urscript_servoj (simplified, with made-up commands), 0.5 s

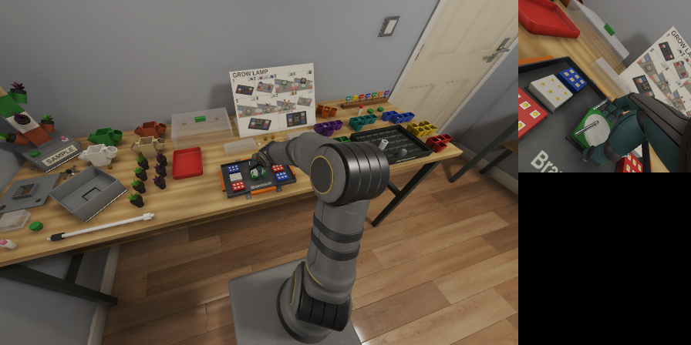R joints 28 19 29 115 -32 11 25, 534 3 27, 3 1 -100, 100 2 3, 55, tips 12 4 105, 18 72 105, 4 73 105. Torso joints 453. Base. Camera 16 138 604, 65 -18 -74, -26 -96 0
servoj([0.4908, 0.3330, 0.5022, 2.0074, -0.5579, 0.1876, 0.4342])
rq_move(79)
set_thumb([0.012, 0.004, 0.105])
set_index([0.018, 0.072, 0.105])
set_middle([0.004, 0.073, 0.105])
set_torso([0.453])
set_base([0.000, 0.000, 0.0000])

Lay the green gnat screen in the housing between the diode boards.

servoj([0.4598, 0.3493, 0.4705, 2.0014, -0.5785, 0.1864, 0.4514])
rq_move(77)
set_thumb([0.012, 0.003, 0.105])
set_index([0.018, 0.073, 0.105])
set_middle([0.004, 0.074, 0.105])
